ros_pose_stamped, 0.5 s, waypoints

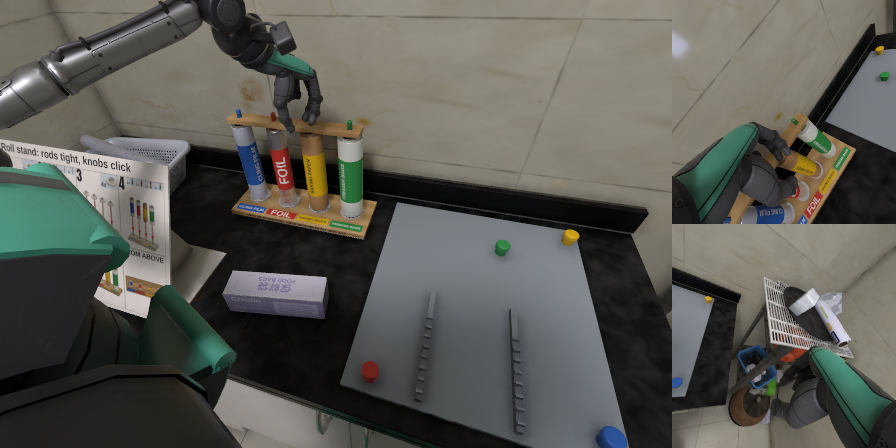R 394 -301 1131, 0 0 -100, 99 -14 0, 11, tips 14 28 124, 15 65 125, 7 44 74, -10 41 66, -22 39 60. L 463 489 1078, 0 5 -100, -100 0 0, 30, tips 15 -25 124, 23 -71 126, 6 -71 125, -10 -40 65, -21 -39 59. Base. Head 42 40. Camera 98 56 1347, 52 51 -68, 66 -75 -5
right_pose: {position: {x: 0.3941, y: -0.3010, z: 1.1311}, orientation: {x: -0.755, y: -0.655, z: -0.002, w: 0.000}}
right_gripper: {position: 0.0113}
right_thumb: {thumb_x: 0.0144, thumb_y: 0.0281, thumb_z: 0.1239}
right_index: {index_x: 0.0150, index_y: 0.0650, index_z: 0.1252}
right_middle: {middle_x: 0.0066, middle_y: 0.0437, middle_z: 0.0737}
right_ring: {ring_x: -0.0098, ring_y: 0.0406, ring_z: 0.0661}
right_little: {little_x: -0.0216, little_y: 0.0387, little_z: 0.0599}
left_pose: {position: {x: 0.4632, y: 0.4887, z: 1.0780}, orientation: {x: -0.708, y: 0.706, z: 0.016, w: 0.017}}
left_gripper: {position: 0.0304}
left_thumb: {thumb_x: 0.0153, thumb_y: -0.0253, thumb_z: 0.1238}
left_index: {index_x: 0.0232, index_y: -0.0708, index_z: 0.1256}
left_middle: {middle_x: 0.0062, middle_y: -0.0707, middle_z: 0.1248}
left_ring: {ring_x: -0.0100, ring_y: -0.0404, ring_z: 0.0654}
left_little: {little_x: -0.0214, little_y: -0.0388, little_z: 0.0587}
base: {forward: 0.0000, left: 0.0000, turn_left: 0.000}
head: {pan: 0.728, tilt: 0.695}

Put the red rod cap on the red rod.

right_pose: {position: {x: 0.3946, y: -0.3007, z: 1.1311}, orientation: {x: -0.755, y: -0.655, z: -0.002, w: 0.000}}
right_gripper: {position: 0.0115}
right_thumb: {thumb_x: 0.0138, thumb_y: 0.0277, thumb_z: 0.1239}
right_index: {index_x: 0.0149, index_y: 0.0649, index_z: 0.1259}
right_middle: {middle_x: 0.0066, middle_y: 0.0441, middle_z: 0.0732}
right_ring: {ring_x: -0.0099, ring_y: 0.0406, ring_z: 0.0654}
right_little: {little_x: -0.0214, little_y: 0.0386, little_z: 0.0599}
left_pose: {position: {x: 0.3944, y: 0.3754, z: 1.0165}, orientation: {x: -0.463, y: 0.886, z: 0.004, w: 0.008}}
left_gripper: {position: 0.0354}
left_thumb: {thumb_x: 0.0155, thumb_y: -0.0215, thumb_z: 0.1241}
left_index: {index_x: 0.0235, index_y: -0.0725, index_z: 0.1261}
left_middle: {middle_x: 0.0063, middle_y: -0.0727, middle_z: 0.1258}
left_ring: {ring_x: -0.0100, ring_y: -0.0404, ring_z: 0.0665}
left_little: {little_x: -0.0211, little_y: -0.0390, little_z: 0.0597}
base: {forward: -0.0001, left: 0.0000, turn_left: 0.000}
head: {pan: 0.726, tilt: 0.695}
